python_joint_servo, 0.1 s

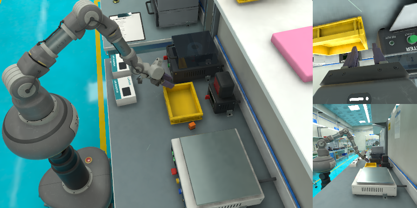R joints -28 59 -13 102 18 -25 7, 644 149 79, 73 0 -68, 0 100 0, 44. Torso joints 192. Camera 465 -820 1141, 6 62 -78, 99 -16 -5
arm.servo_j([-0.496, 1.035, -0.226, 1.788, 0.309, -0.443, 0.122])
arm.gripper.move(0.044)
torso.move(0.192)

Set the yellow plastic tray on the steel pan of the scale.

arm.servo_j([-0.474, 1.138, -0.220, 1.672, 0.310, -0.430, 0.124])
